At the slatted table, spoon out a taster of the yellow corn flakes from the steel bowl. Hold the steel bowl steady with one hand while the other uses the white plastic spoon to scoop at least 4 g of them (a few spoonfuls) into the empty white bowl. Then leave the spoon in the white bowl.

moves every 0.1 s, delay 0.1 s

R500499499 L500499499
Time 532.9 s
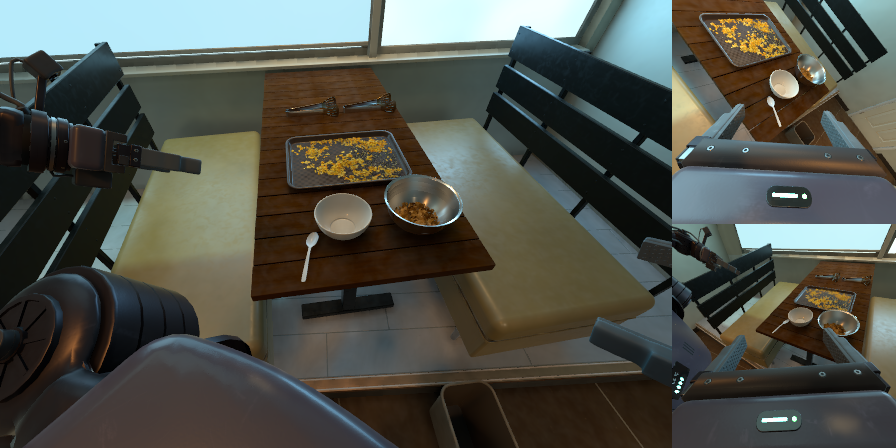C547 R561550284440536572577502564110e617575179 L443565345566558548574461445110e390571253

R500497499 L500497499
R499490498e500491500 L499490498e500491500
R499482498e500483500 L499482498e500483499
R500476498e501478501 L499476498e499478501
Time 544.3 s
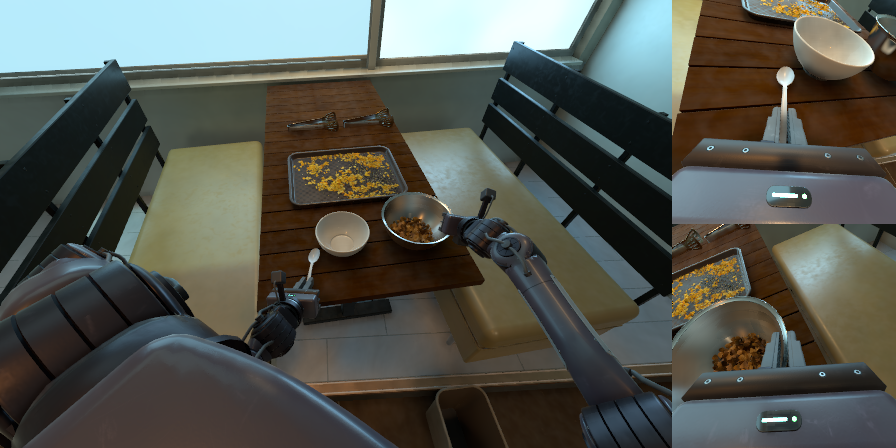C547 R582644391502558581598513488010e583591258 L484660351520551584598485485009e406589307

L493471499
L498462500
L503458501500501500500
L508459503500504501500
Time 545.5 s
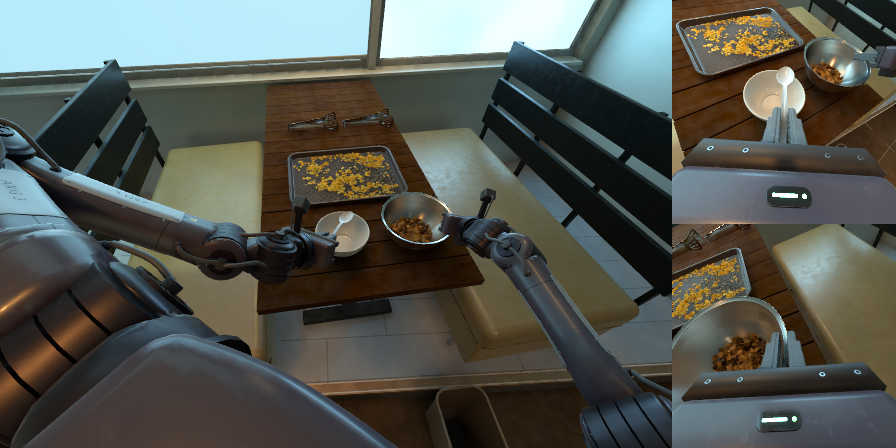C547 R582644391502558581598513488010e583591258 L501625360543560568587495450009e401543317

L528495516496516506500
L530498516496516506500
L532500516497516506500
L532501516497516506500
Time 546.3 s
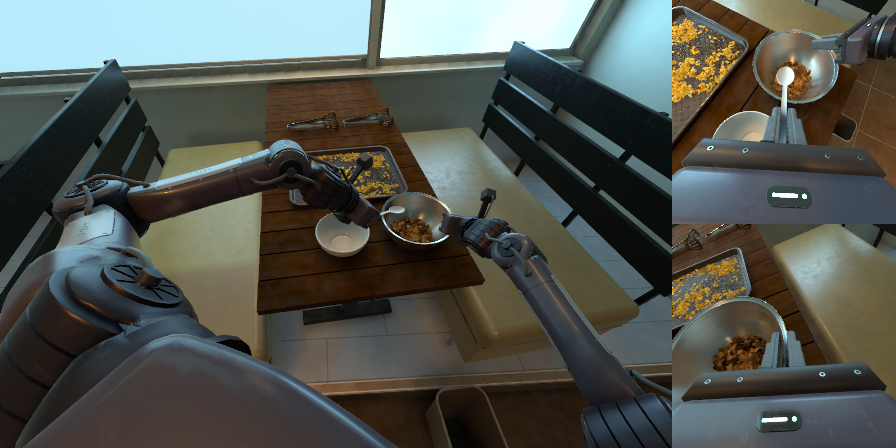C547 R582643390502558581598513488010e583591258 L529624376557574535553500415009e415575326

L527500513498514506500
L520500509498510504500
L511499505499506502500
L503499501
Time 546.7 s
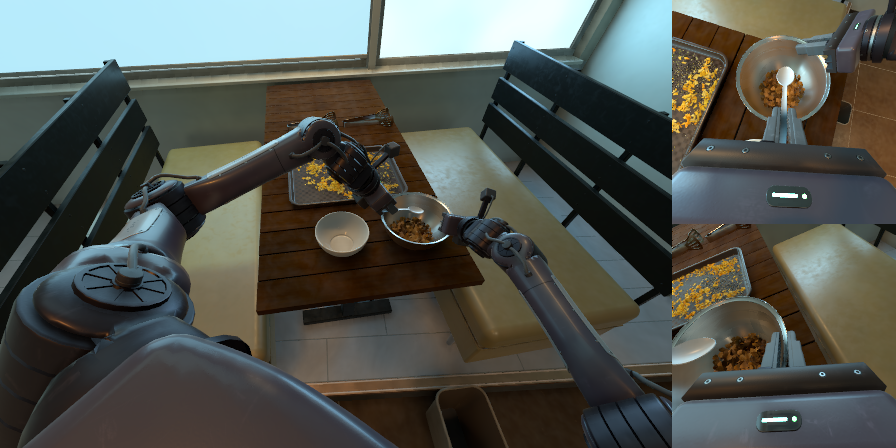C547 R582644390502558581598513488010e582591257 L539625381557580521535500406009e432581334

hold
hold
hold
L496506498500500505500
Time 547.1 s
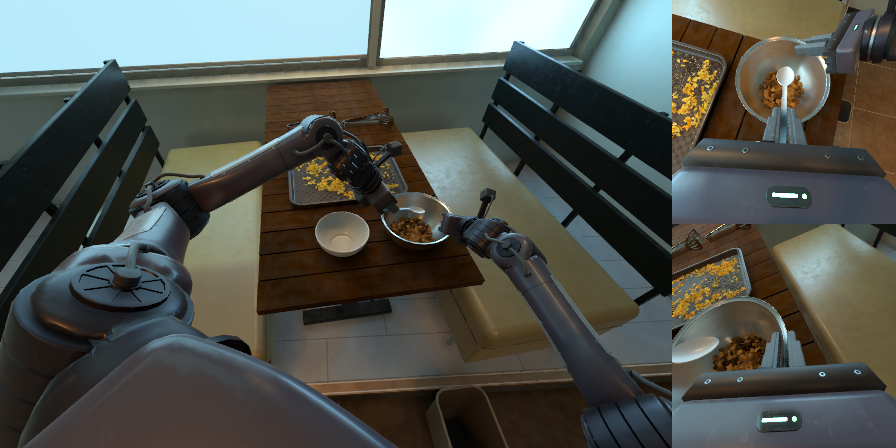C547 R582643390502558581598513488010e583591257 L539625382557580521534500406009e434581335

L492513497500501511500
L496515497497501519500e536490515
L501516499493500525500e557478522
L506514501493500525500e564471520
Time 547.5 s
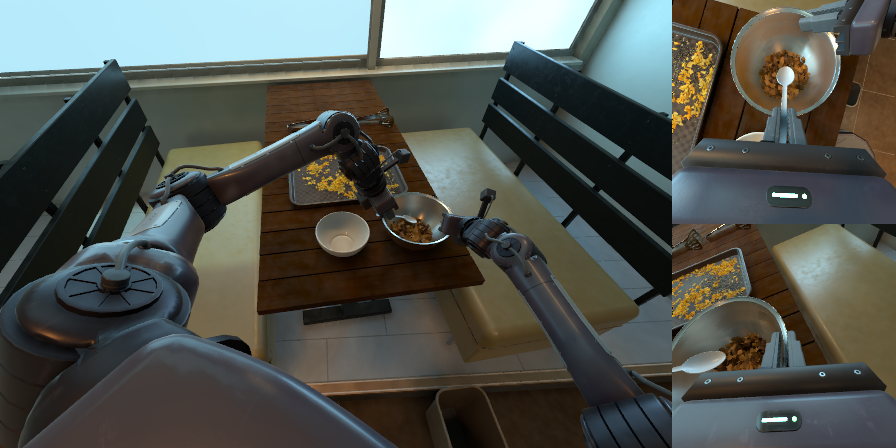C547 R582643390502558581598513488010e583591258 L538631381539591517533504406009e442579338

L509513501494500521500e560468513
L508511502495500515500e551472506
L506510502497500510500e540482500
L505511501500500503500e522494499
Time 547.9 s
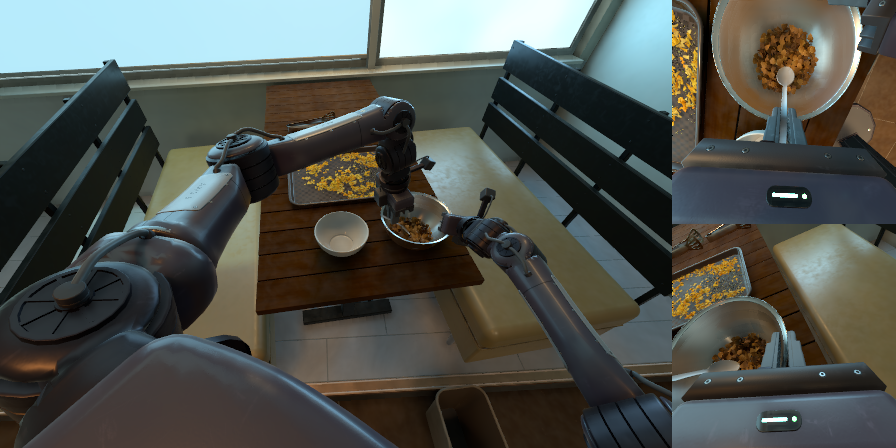C547 R581644390502558581598513488010e582591257 L540637383511599508532504405009e465566344

L506512501502500496500
L507511502503500490500
L510510503505500486500
L513508503506500484500
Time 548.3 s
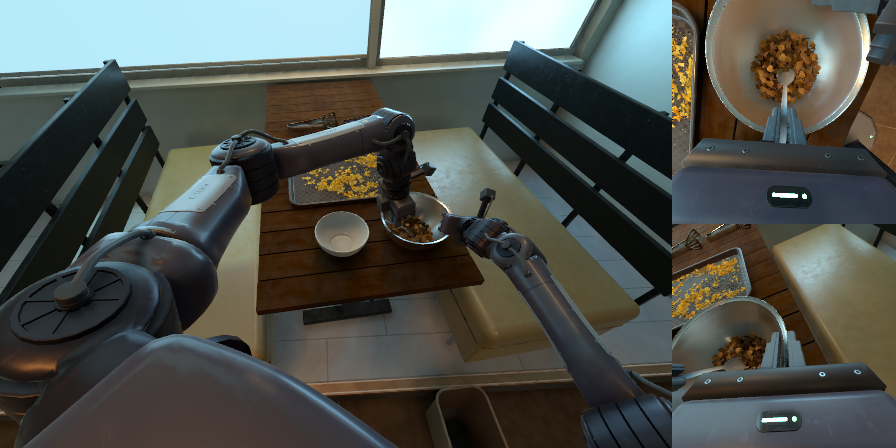C547 R582643390502558581598513488010e582591257 L544642384519597511532505405009e466567344

L515506503506500483500
L512504503507500483500
L508503501507500483500
L504503500507500482500
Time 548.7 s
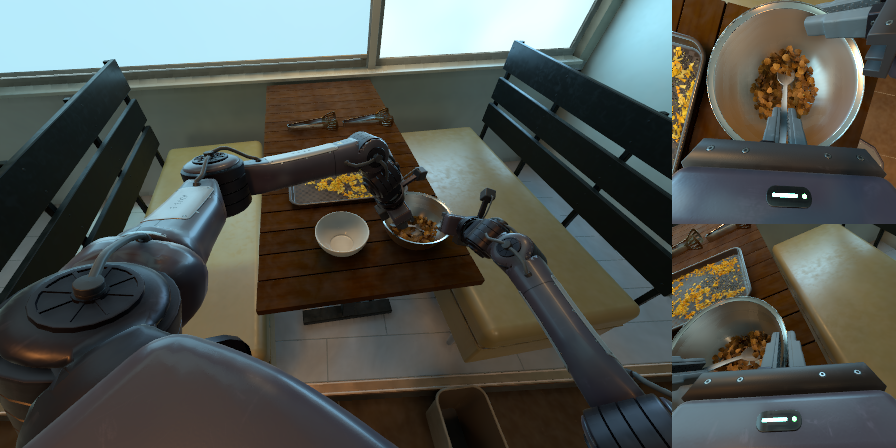C547 R582643390502558581598513488010e583591257 L549645386543588521533506406009e453573342

L503501500506500482500
L501492499505500486500
L499484498504500491500
L496481497503500492500
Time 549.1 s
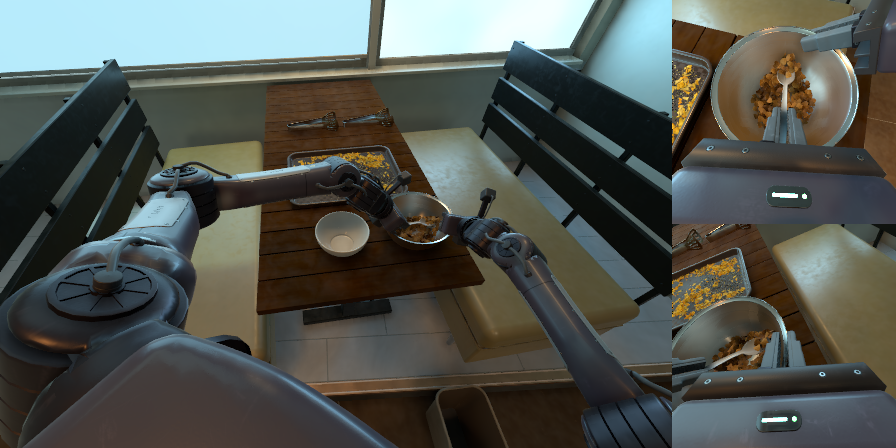C547 R582643390502558581598513488010e583591257 L550643386561574527535506406009e440577338

L493481496503501491500
L492485496505501487500
L492491496506500484500
L493493495506500483500
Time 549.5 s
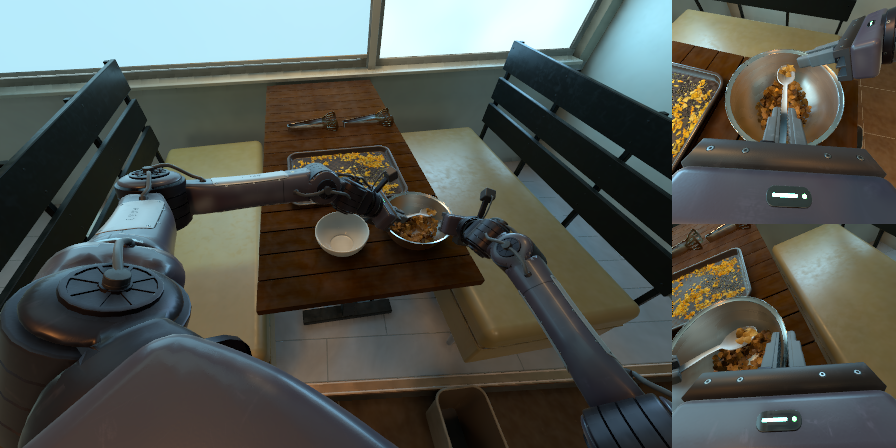C547 R582643390502558581598513488010e583591257 L547637385573561531535506407009e430576335

L494492496506500483500
L495494497505500487500
L497496498504500492500
L499497498502500496500
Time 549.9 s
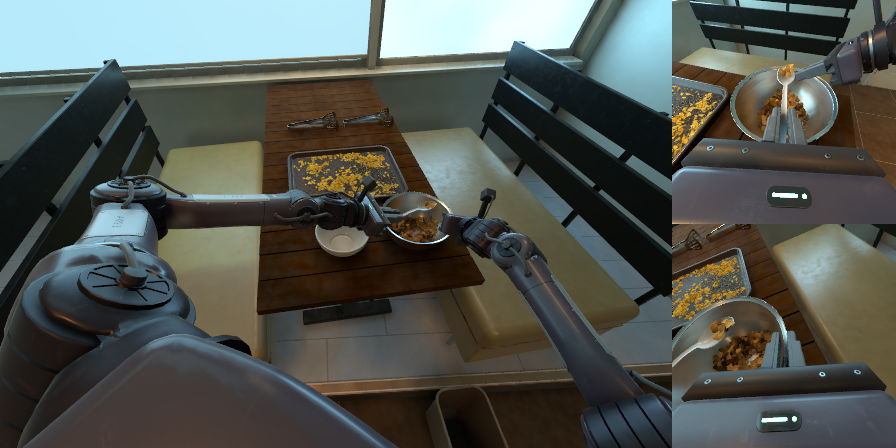C547 R582643390502558581598513488010e583591257 L545634384584541535536505407009e422577330

hold
hold
hold
hold
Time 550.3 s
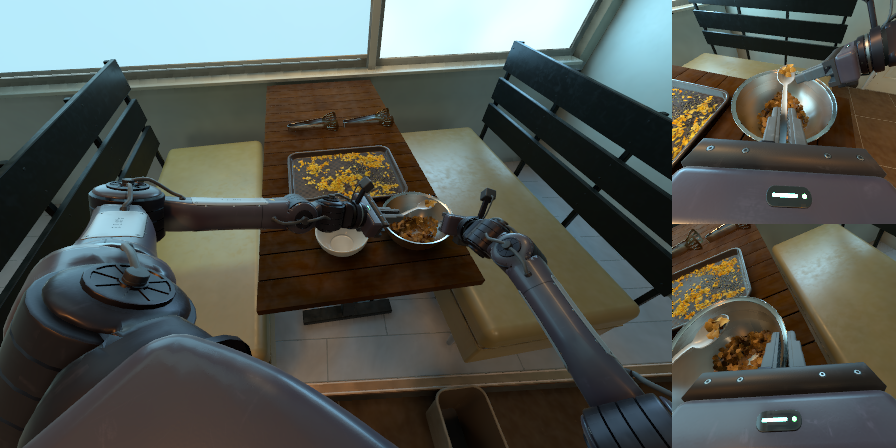C547 R582643390502558581598513488010e583591258 L545634384585539536536505407009e421577330

hold
L492500497
L482501495501499500500
L472501493
